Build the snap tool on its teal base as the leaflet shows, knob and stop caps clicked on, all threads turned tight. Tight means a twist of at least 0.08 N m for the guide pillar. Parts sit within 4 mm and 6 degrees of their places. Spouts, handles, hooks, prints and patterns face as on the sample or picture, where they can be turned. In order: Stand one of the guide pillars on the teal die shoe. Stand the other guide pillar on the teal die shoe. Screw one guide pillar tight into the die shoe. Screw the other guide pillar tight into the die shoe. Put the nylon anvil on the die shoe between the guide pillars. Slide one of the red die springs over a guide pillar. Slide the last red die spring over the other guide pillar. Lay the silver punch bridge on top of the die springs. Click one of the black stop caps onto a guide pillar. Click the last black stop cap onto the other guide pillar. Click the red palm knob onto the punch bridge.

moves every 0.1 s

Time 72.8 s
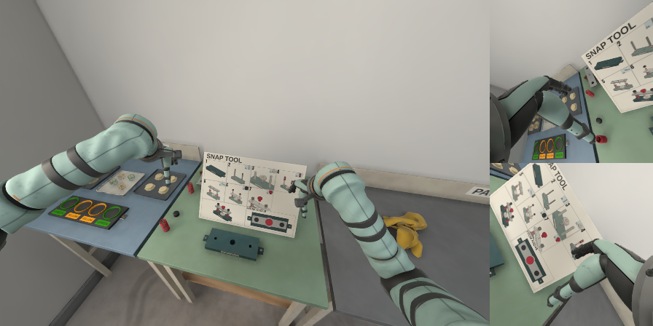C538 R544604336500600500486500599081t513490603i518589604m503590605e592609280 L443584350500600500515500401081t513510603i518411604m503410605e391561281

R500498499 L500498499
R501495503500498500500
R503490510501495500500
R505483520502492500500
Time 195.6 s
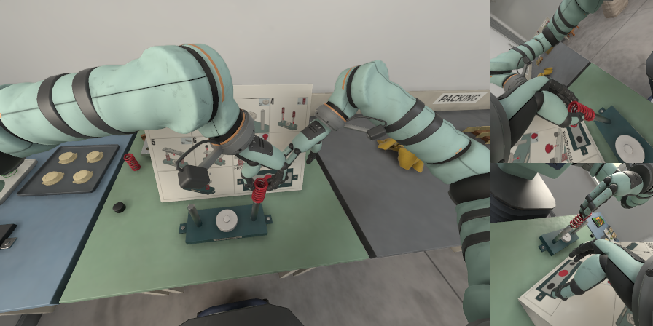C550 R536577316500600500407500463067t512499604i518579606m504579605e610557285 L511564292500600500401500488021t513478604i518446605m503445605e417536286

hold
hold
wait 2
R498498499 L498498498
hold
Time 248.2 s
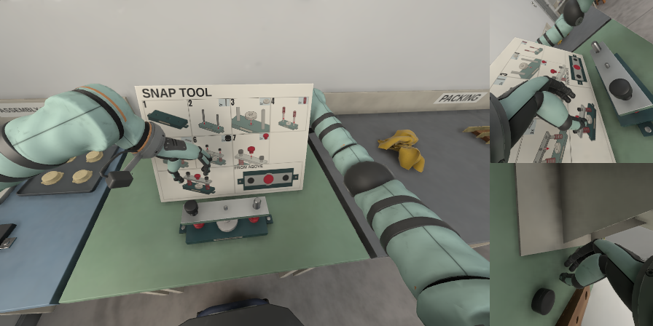C550 R524606372470586540420500440013t513526604i518552605m503552605e572572300 L473578308500600500411500454044t512489605i518432606m503432605e389555268

Rt500491500i500509500m500509500
Rt500486500i500514500m500514500
Rt500488500i500512500m500512500
hold
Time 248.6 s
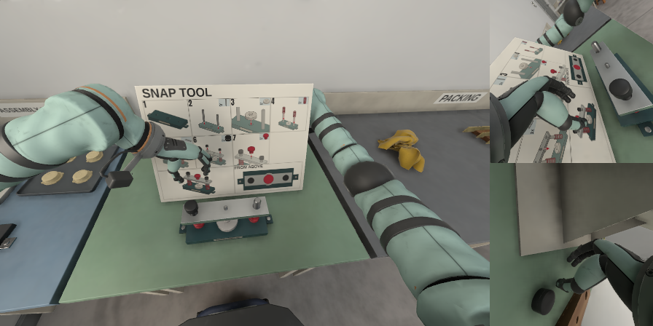C550 R524606372470586540420500440040t513514604i518566605m503566605e572572300 L473578308500600500411500454044t512489605i518432606m503432605e389555268

hold
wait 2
R500497498
R500490498
R500483498
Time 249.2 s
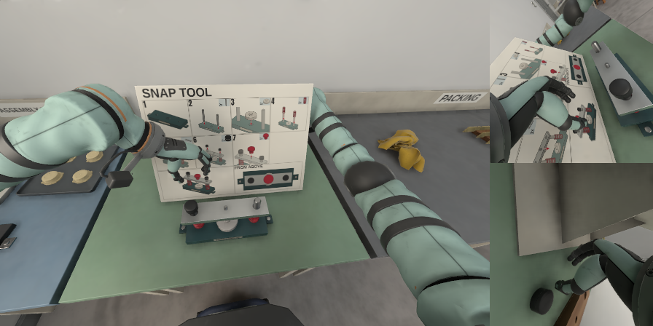C550 R524604372470586540420500440043t513512604i518568605m503568605e572572300 L473578308500600500411500454044t512489605i518432606m503432605e389555267

R501482498
R500484498
R500490499
hold
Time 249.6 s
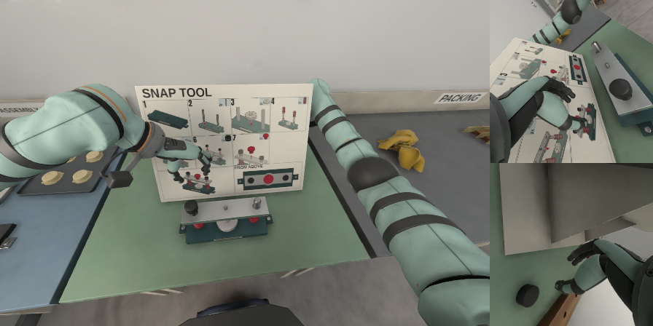C550 R524598372470586540420500440043t513512604i518568605m503568605e573569301 L473578308500600500411500454044t512489605i518432606m503432605e389555268

R500498498
hold
hold
R500506498
R500515497
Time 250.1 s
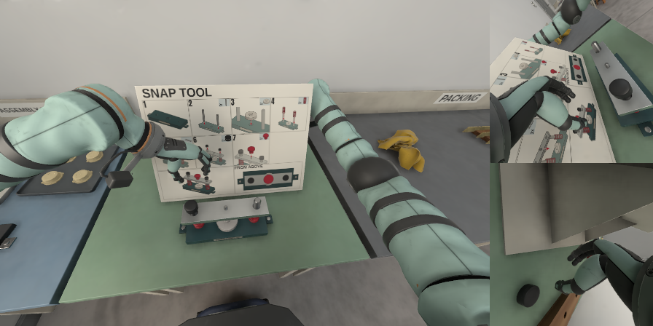C550 R524599372470586540420500440043t513512604i518568605m503568605e573570301 L473578308500600500411500454044t512489605i518432606m503432605e389555268

R500516497
R500512498
R500506498
hold
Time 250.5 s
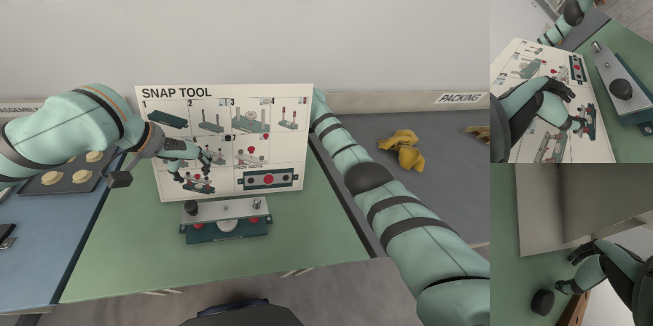C550 R524606372470586540420500440043t513512604i518568605m503568605e572573300 L473578308500600500411500454044t512489605i518432606m503432605e389555267

hold
Rt500504500i500497500m500497500
Rt500509500i500492500m500492500
Rt500512500i500488500m500488500
Rt500511500i500489500m500488500
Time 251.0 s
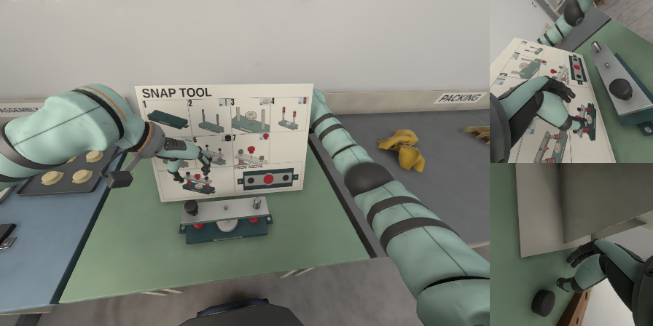C550 R524606372470586540420500440029t513519604i518560605m503561605e572573300 L473578308500600500411500454044t512489605i518432606m503432605e389555268

Rt500501500i500499500m500499500
Rt500505499i500497499m500499499
Rt501509498i500494499m500497499
Rt500502500i500497500m500495500
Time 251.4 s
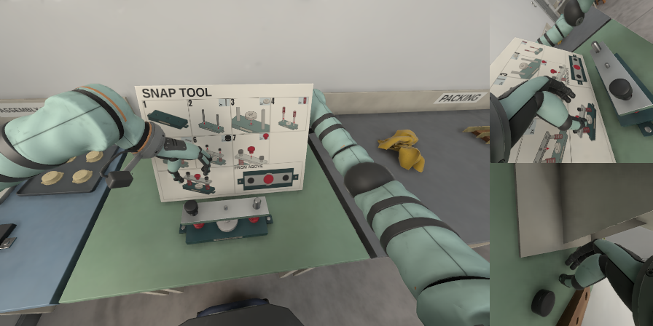C550 R524606372470586540420500440016t513526603i518554604m503556605e572573300 L473578308500600500411500454044t512489605i518432606m503432605e389555268

Rt500500501i500498501
Ri500501500m500501500
Rt500506499i500497499m500499499
Rt500499500i500500501m500500501
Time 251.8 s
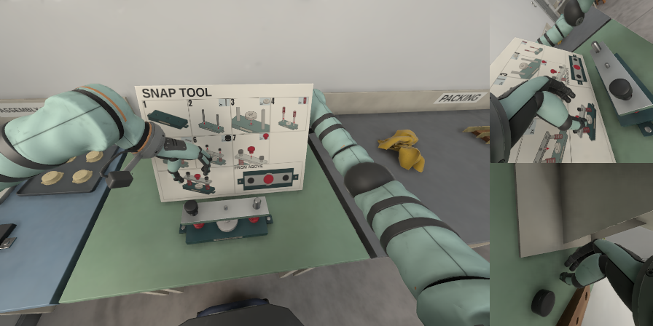C550 R524606372470586540420500440011t513529604i518552604m503553604e572573300 L473578308500600500411500454044t512489605i518432606m503432605e389555268

Rt500503499i500498500m500498500
Rt500497501i500501501m500499501
hold
Ri500501500
hold
Rt500498500i500503500m500503500
Rt500492500i500508500m500508500
Rt500487500i500513500m500513500
